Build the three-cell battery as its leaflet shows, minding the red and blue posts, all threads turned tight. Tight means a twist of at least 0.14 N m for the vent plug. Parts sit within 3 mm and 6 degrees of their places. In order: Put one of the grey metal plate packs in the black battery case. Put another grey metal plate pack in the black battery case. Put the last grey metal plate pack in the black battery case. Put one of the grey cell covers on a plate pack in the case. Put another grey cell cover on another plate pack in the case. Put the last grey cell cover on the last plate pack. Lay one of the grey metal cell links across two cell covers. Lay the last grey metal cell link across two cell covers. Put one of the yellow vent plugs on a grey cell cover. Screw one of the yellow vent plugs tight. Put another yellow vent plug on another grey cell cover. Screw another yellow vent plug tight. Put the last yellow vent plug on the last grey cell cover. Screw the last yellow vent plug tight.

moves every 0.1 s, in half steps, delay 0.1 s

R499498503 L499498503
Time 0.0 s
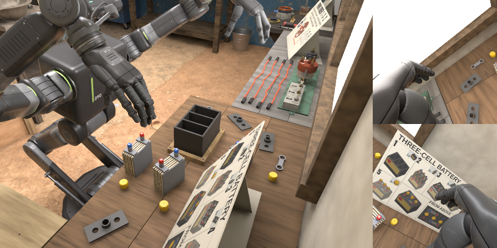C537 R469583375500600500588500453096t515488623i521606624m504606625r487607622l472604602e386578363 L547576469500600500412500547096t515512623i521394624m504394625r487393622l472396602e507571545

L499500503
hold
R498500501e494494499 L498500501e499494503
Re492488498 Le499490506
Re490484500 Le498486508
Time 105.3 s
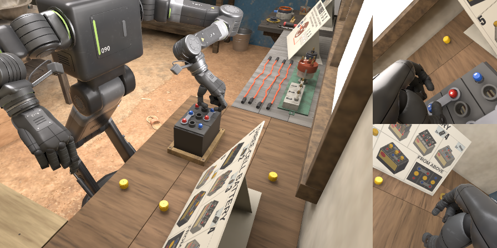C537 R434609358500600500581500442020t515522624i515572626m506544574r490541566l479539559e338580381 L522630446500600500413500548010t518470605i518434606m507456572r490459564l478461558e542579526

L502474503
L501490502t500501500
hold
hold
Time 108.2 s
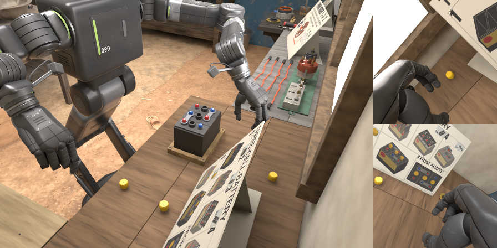C537 R434609358500600500581500442020t515522624i515572626m506544574r490541566l479539559e338580381 L550625421500600500427500569043t515483624i524425625m506425625r490460566l479461559e542575517

L541518467499512498500t499500500i500501500m500501500r500499500l500499500
L539524468500512500500t500496500i500502500m500502500
L536528467500512500500t500501501i500499501m500499501r500500501l500500501
L536532470499512498500i500499500m500499500
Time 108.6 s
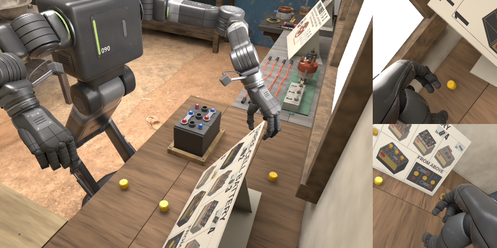C537 R434609358500600500581500442020t515522624i515572626m506544574r490541566l479539559e338580381 L558630413500600501434499575038t515480624i524427625m506427625r490459566l479460559e540576512

L534536471497512499500t500501500
L535538473497512499500
L533542474500510500500
L533544474499510498500
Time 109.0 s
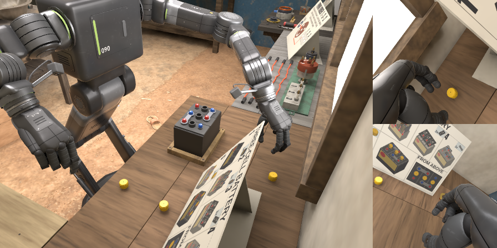C537 R434609358500600500581500442020t515522624i515572626m506544574r490541566l479539559e338580381 L565638407500600500440500580040t515480624i524426625m506426625r490459566l479461560e538581506

L530550473499512498500
L526550478499510498500
L517550486500506500500
L508538495
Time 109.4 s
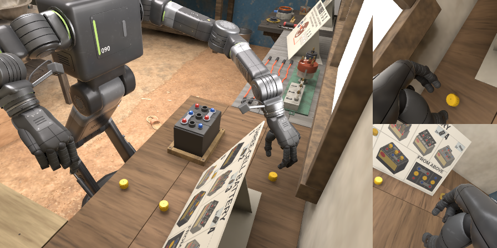C537 R434609358500600500581500442020t515522624i515572626m506544574r490541566l479539559e338580381 L570648402500600501446499584040t515480624i524426625m506426625r490459566l479461560e534586497

hold
L499502503497500499500
hold
hold
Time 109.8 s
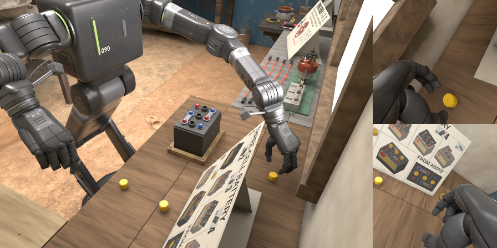C537 R434609358500600500581500442020t515522624i515572626m506544574r490541566l479539559e339580381 L571652401500600500447500585040t515480624i524426625m506426625r490459566l479461560e532589495

hold
L501498502
L500502500
L500514496
L498526494
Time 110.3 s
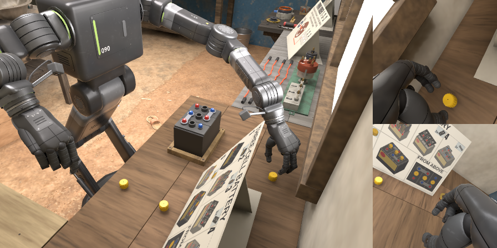C537 R434609358500600500581500442020t515522624i515572626m506544574r490541566l479539559e338580381 L571652401500600500447500585040t515480624i524426625m506426625r490459566l479461560e532589495

L498534494
L500534496e487510480
L499530498
L501518502
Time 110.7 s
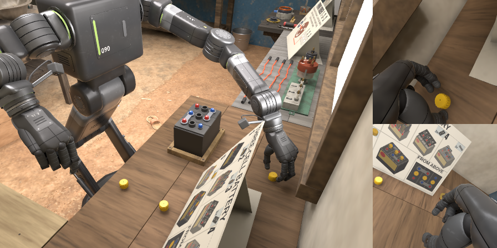C537 R434609358500600500581500442020t515522624i515572626m506544574r490541566l479539559e338580381 L571659399500600500447500585040t515480624i524426625m506426625r490459566l479461560e529592491

L499508503
hold
hold
Lt500495500i500504500m500505500
hold
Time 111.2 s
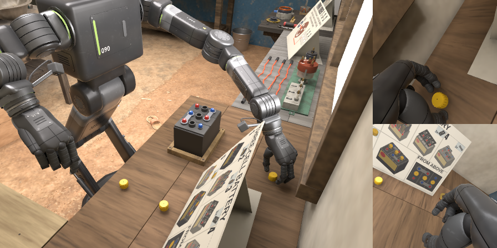C537 R434609358500600500581500442020t515522624i515572626m506544574r490541566l479539559e339580381 L571661400500600500447500585040t515480624i524426625m506426625r490459566l479461560e529593490

Lt500495500i500504500m500505500
Lt500496500i500504500m500505500
Lt500496500i500504500m500505500
Lt500496500i500504500m500505500
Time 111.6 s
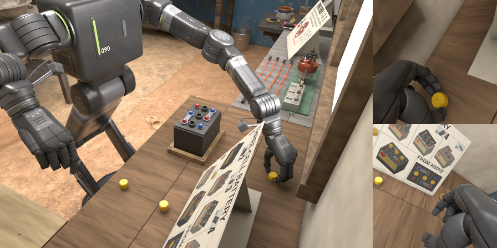C537 R434609358500600500581500442020t515522624i515572626m506544574r490541566l479539559e339580381 L571661399500600500447500585027t515474624i524432625m506433625r490459566l479461560e529593490

Lt500496500i500504500m500505500
Lt500501500i500504500m500501500
Lt500501500i500504500m500499500
Li500505500
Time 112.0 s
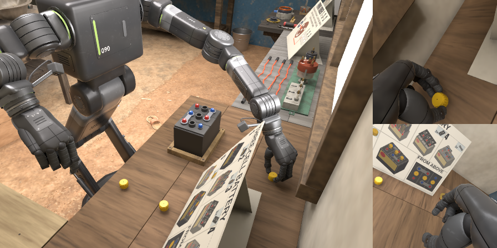C537 R434609358500600500581500442020t515522624i515572626m506544574r490541566l479539559e339580381 L571661399500600500447500585022t515473625i524436625m506436626r490459566l479461560e529593490

Lt500495499i500501500m500502499
Lt501489498i499502499m500505499r500500498l500500498
Lm500505499r500500497l501500497
Lt501491498i499504499
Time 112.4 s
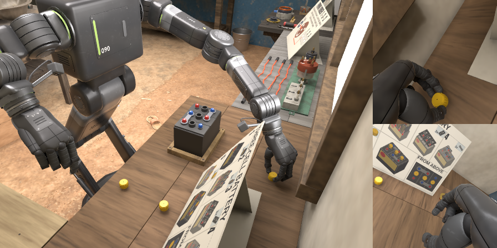C537 R434609358500600500581500442020t515522624i515572626m506544574r490541566l479539559e339580381 L571661399500600500447500585020t515471624i524437626m506436625r490459565l479461559e529593490

Lt501490497i499505498m500506497r500500497l501499497
Lt501489497i499506498r500500497
Ll500500498
Lr500500497l500500498
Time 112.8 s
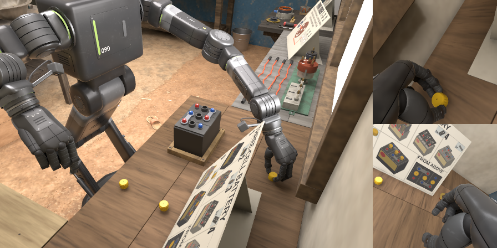C537 R434609358500600500581500442020t515522624i515572626m506544574r490541566l479539559e339580381 L571661400500600500447500585019t515471624i524437625m506437625r490460561l479460555e529593490

Ll500500498
hold
Lr500499497l500499498
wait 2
Lr499499499l500499499
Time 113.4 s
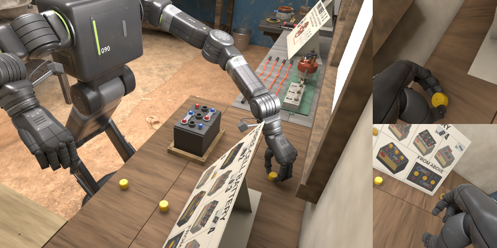C537 R434609358500600500581500442020t515522624i515572626m506544574r490541566l479539559e339580381 L571661400500600500447500585019t515471624i524437625m506437625r491459557l479459552e529593490

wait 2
L499484503r500499499
L498468504
L491448508500494500500
L482434516502488499500
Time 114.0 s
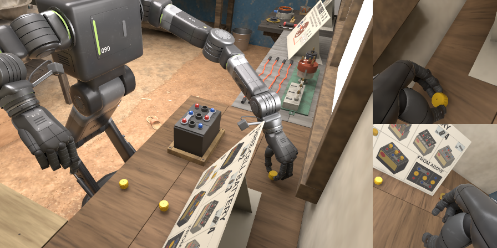C537 R434609358500600500581500442020t515522624i515572626m506544574r490541566l479539559e339580381 L570658399500600500447500585019t515471624i524437625m506437625r490458556l478458551e530591491

L470418527500480500500t500488496
L457408537500472500500t500486496i499507498m499507498
L449402542500468500500t501484496e529446545
L443404544501466502500t501484496i499508498m500508497e522446534
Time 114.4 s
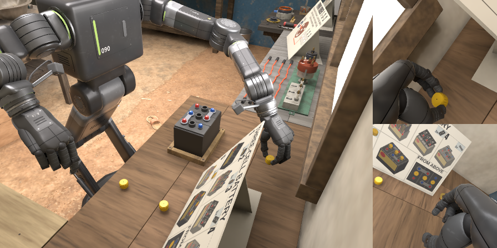C537 R434609358500600500581500442020t515522624i515572626m506544574r490541566l479539559e339580381 L566646403500600500438500579019t515471624i524437625m506437625r490457556l478458551e536584501

L434414549501464502500
L427428556501464502500
L418448564501464502500
L411464569501464502500e505482516
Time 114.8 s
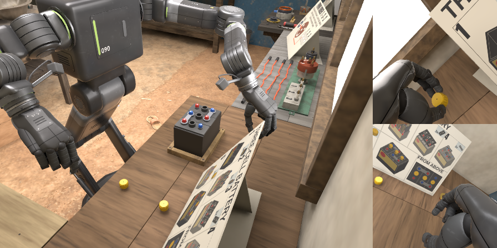C537 R434609358500600500581500442020t515522624i515572626m506544574r490541566l479539559e338580381 L554628412501600499421501562019t515471624i524437625m507437625r490457556l478458551e540575508

L406484572503464501500e503492508
L404494573504466502500e500500500
L404500573504466502500e497508488
L406500572501466502500e496496483
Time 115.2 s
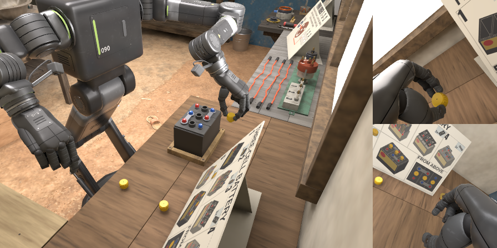C537 R434609358500600500581500442020t515522624i515572626m506544574r490541566l479539559e338580381 L534622427501600499407501538019t515471624i524437625m507437625r490457556l478458551e541573511

L408504568501468502500e494472473
L420504561503472501500e495450466
L443520544504480502500e494456468
L471532526504490502500e491478475
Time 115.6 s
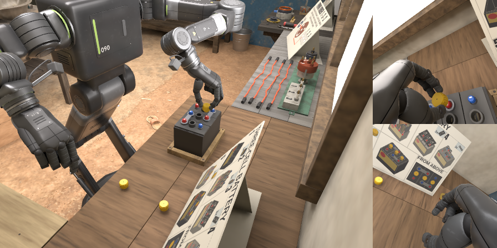C537 R434609358500600500581500442020t515522624i515572626m506544574r490541566l479539559e338580381 L516622440501600498401501517019t515471624i524437625m507437625r490457556l478458551e540569507

L491524508e494490487
Lt502487496i499506498m499507497e498494494
L501500502501500502500t502489497i499505498m499506498
hold
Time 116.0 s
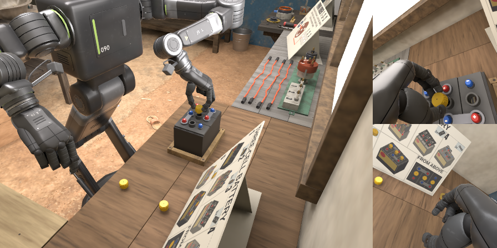C537 R434608358500600500581500442020t515522624i515572626m506544574r490541566l479539559e338579381 L512626443500600500401500512019t515471624i524437625m506437625r490457556l478458551e539565504

Lt501489497
L501502502
L501506502e497496495
L503510501e500486496
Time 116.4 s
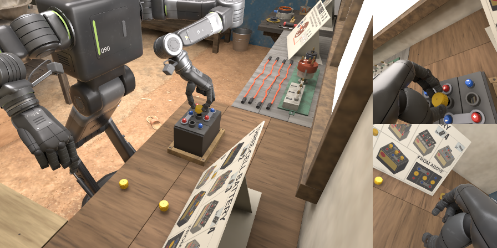C537 R434609358500600500581500442020t515522624i515572626m506544574r490541566l479539559e339580381 L512626444500600500401500512019t516471624i524437625m506437625r490457556l478458551e539565504

L503510501e498482494
Re500502500 L501510502500514500500e500488507
L499500503500540500500e508482531
L502502503500570500500t500489497
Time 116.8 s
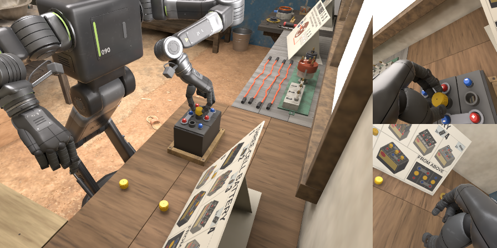C537 R434609358500600500581500442020t515522624i515572626m506544574r490541566l479539559e339580380 L512628443500600500401500515019t516471624i524437625m506437625r490457556l478458551e539562504

L502502503501596502500
L502500503501610502500t499487497i499506499
L500502504498616501500t499486496i499507498m500507497
L501502502498612501500t500484495i499508498
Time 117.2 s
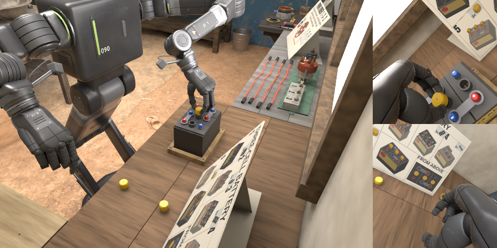C537 R434609358500600500581500442020t515522624i515572626m506544574r490541566l479539559e339580381 L512628444500600501427499568019t516471624i524437625m506437625r490457556l478458551e542560520

L499502503498600501500m500508497e496476571
L501502502499590503500t500485495
L501502502499578503500
L503502501498568501500
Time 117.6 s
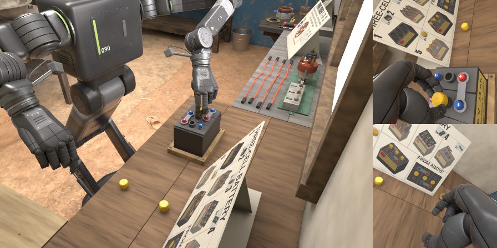C537 R434608358500600500581500442020t515522624i515572626m506544574r490541566l479539559e338580381 L512629444501600501489499599018t516470624i524437625m506437625r490457556l478458551e542555535

L502502503498562501500
L504502502500560500500e500494493
L503502501501564502500
L503502501501568502500
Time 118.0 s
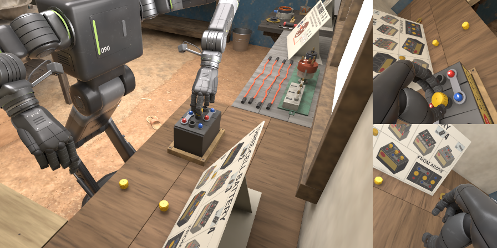C537 R434609358500600500581500441020t515522624i515572626m506544574r490541566l479539559e338580381 L512629444501600500534500594018t516471624i524437625m506438625r490457556l478458551e541551535

L501500502499570503500
L501502502500582500500e506546458
L501502502500600500500
L501500502501614502500e499532413
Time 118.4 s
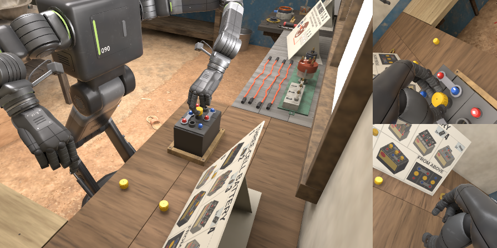C537 R434609358500600500581500442020t515522624i515572626m506544574r490541566l479539559e339580381 L512629444501600500574500567018t516471624i524438625m506438625r490457556l478458551e542560531

L501500502501618502500
L501502502503618501500e484510394
L501502502502618499500t499484496
L501500502502618499500e472502397
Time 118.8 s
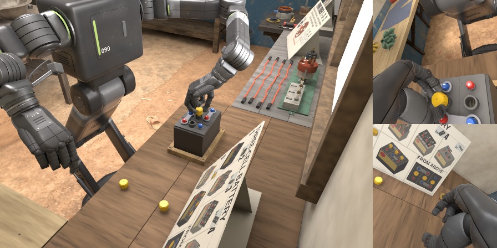C537 R434609358500600500581500442020t515522624i515572626m506544574r490541566l479539559e339580381 L512629444500600499600500494018t516471624i524438625m506438625r490457556l478458551e541566513

L501502502502616499500e468494406
L500500500503588501500
L500500500502546499500
hold
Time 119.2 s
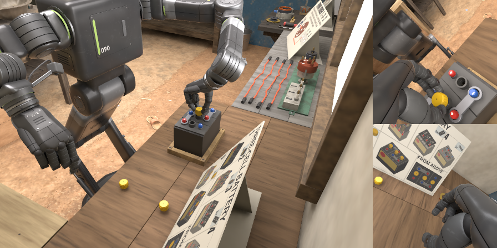C537 R434609358500600500581500441020t515522624i515572626m506544574r490541566l479539559e338579381 L512629443500600500569500427018t515471624i524438625m506438625r490457556l478458551e536565496

L500500504500502500500
hold
hold
Lt500489497i499505498m500505498
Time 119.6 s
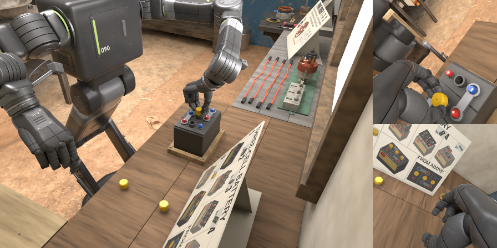C537 R434609358500600500581500442020t515522624i515572626m506544574r490541566l479539559e338579381 L512629444500600500564500423018t515471624i524438625m506438625r490457556l478458551e536565495

L501500502t500497499i500502499m500502499
Lt500501500i500499500m500499500
Lt500501500i500499500m500499500
Lt500502500i500498500m500498500
Lt500502500i500497500m500498500
Lt500504500i500494500m500494500r500501502l500501501
Lt500503500r500501504l501502503
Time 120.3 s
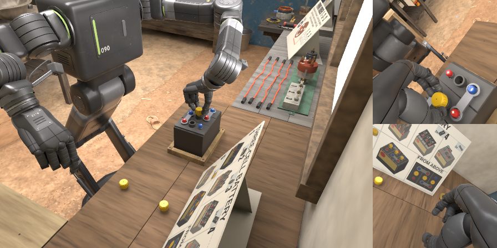C537 R434609358500600500581500442020t515522624i515572626m506544574r490541566l479539559e338580381 L512629444500600500564500423025t515474624i525434625m506435625r490457556l478458551e536565495

Li499497500l501502505
Lr500501506l500501503
Lm501500500
L499496503500494500500r500501505l500500502
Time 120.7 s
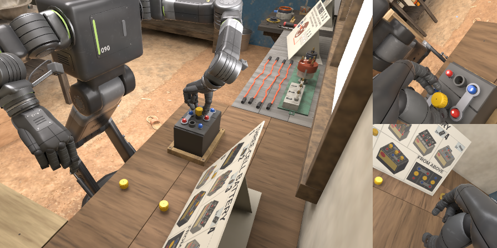C537 R434609358500600500581500442020t515522624i515572626m506544574r490541566l479539559e338580381 L512629444500600500564500423032t515477624i524430625m506430625r490459562l478461555e536565495

L499496503500484500500r500500502
L501496502500466500500r500500502
L501500502499446498500l500500502
L501500502499418498500e522504560
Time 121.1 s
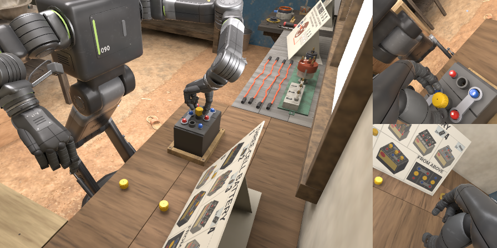C537 R434609358500600500581500442020t515522624i515572626m506544574r490541566l479539559e338580381 L512629443500600500576500435032t515477624i524430625m507430625r490460565l478461557e537565497

L501498502498396501500e526496581
L502498503498384501500l501500501
L499496503498384501500e519490604
L499498503498384501500
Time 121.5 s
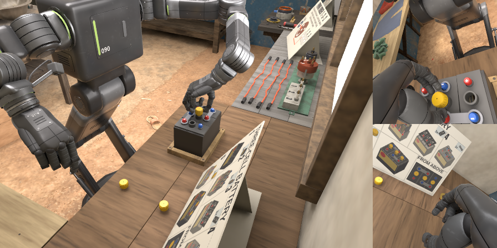C537 R434609358500600500581500442020t515522624i515572626m506544574r490541566l479539559e339580381 L512629443501600500600499501032t515477624i524430625m507430625r490460566l479461559e541565512

L501498502498388501500e505474594
L501498502498396501500
L500496500498408501500e494442554
L501498502499420498500
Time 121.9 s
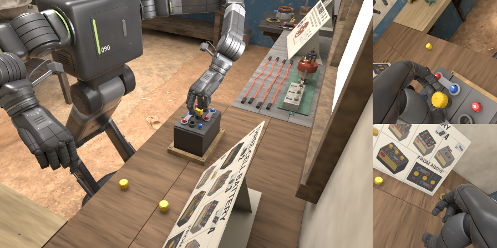C537 R434609358500600500581500442020t515522624i515572626m506544574r490541566l479539559e338579381 L512629444500600500572500569032t515477624i524430625m507430625r490460566l479461559e543561530

L501498502499434498500
L500496500498444501500
L499500503499448503500
L500500504501448502500e494474499
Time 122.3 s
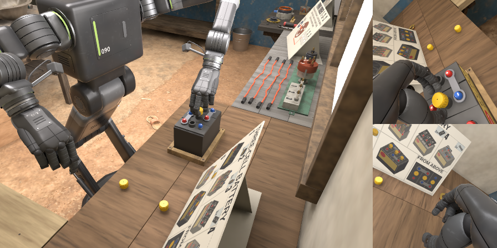C537 R434609358500600500581500442020t515522624i515572626m506544574r490541566l479539559e339581381 L512629443500600500535500594032t515477624i524430625m507430625r490460566l479461559e540548533

L499500503500444500500
L501500502500440500500
L503498501499436498500
L504498500499430498500
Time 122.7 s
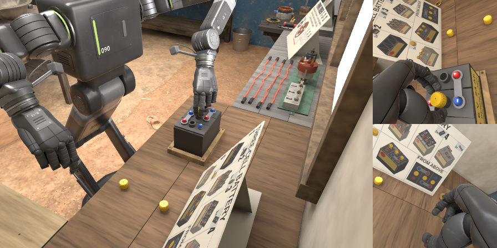C537 R434609358500600500581500442020t515522624i515572626m506544574r490541566l479539559e339580381 L511629444500600501497499600032t515477624i524430625m507430625r490460566l479461559e540547534

L503498498500412500500
L502498499500396500500e504524424
Re500498500 L500498500500386500500
L500500500499382498500
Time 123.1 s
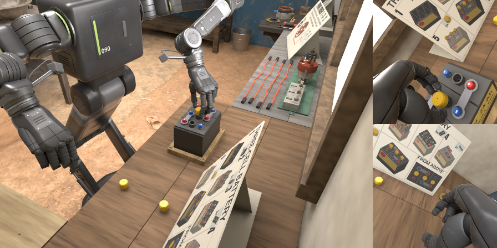C537 R434609358500600500581500441020t515522624i515572626m506544574r490541566l479539559e339580381 L512629444499600501447499585032t515477624i524430625m507430625r490460566l479461559e542555527

L502498499502382499500e480520380
L501502502502396499500t500496500i500503500m500504500
L501500502502438499500t500495500i500504500m500505500
L500502504502476499500t500495500
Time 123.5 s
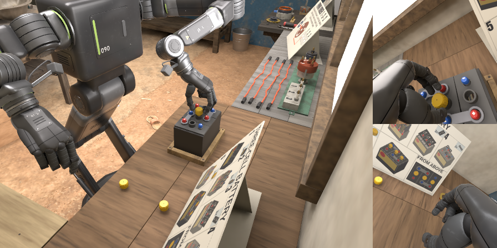C537 R434609358500600500581500441020t515522624i515572626m506544574r490541566l479539559e338580381 L512628443500600499401500516028t515475624i524432625m507432625r490460566l479461559e539558505

Lt500495500i500504500m500505500
Lt500501500i500504500m500505500
Lt500501500i500504500m500502500
Lt500497499i500499500
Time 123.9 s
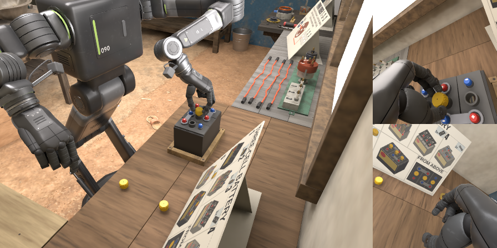C537 R434609358500600500581500442020t515522624i515572626m506544574r490541566l479539559e339579381 L512629444500600500401500512022t515473625i524436625m507437626r490460566l479461559e538560502

Lt501488497i500501499m499503498r500500499l500500499
Lt501482495i499504498m499506497r500500497l500500497
Lt501481495i499508498m499508497
Lt501483495m500509497r500500497l501500497
Lt501484495r500500497l501499498
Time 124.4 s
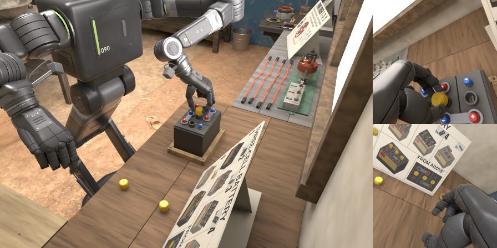C537 R434609358500600500581500442020t515522624i515572626m506544574r490541566l479539559e338580381 L512629444500600500401500512019t515470624i524436625m506436625r490460564l479461557e538560502

Lr500500497l501499498
L501500502r500500497l500500498
L501500502500508500500
L501500502501532502500r500499497l500500498
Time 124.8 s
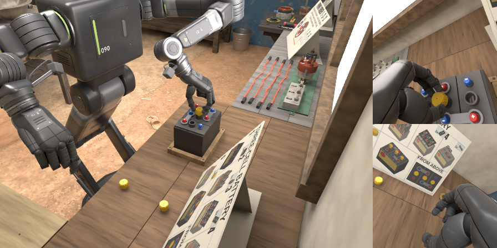C537 R434609358500600500581500442020t515522624i515572626m506544574r490541566l479539559e338580381 L512629444500600500401500512019t515470624i524436625m506437625r490460560l479460554e538560502

L501502502501560502500e512482549
L501502502500588500500
L501502502498608501500r499499498l500499499e517478605
Re498500501 L501502502499616503500
